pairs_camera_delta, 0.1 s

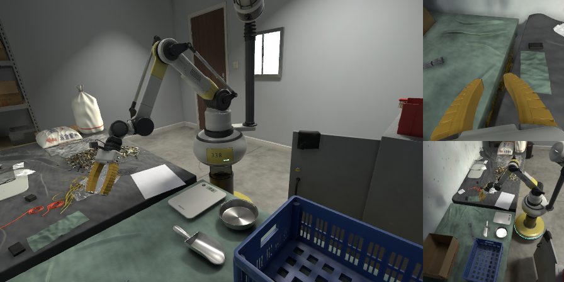R -431 196 774, -15 92 -35, -95 -4 30, 46. Camera 565, -6 -94 -34

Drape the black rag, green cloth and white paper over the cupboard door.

position x=-48 y=+17 z=+18 rotation rx=-0.1 ry=+6.5 rz=+2.8 grip=-2
